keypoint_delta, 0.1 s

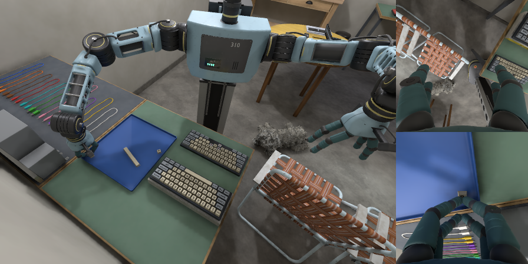R -432 655 424, -18 97 18, -70 0 -72, 0, tips 19 -6 132, 19 8 132, -19 6 132, -19 -8 131. L 415 389 286, 0 100 0, -99 0 13, 112, tips 19 66 131, 19 -66 131, -19 -66 131, -19 66 131. Base. Camera 688, 4 77 64, 100 -6 0

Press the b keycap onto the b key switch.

R499500500501499501501500501t500509495i500487493m500487493r500512494 L499500500501500499501500499 B500500500
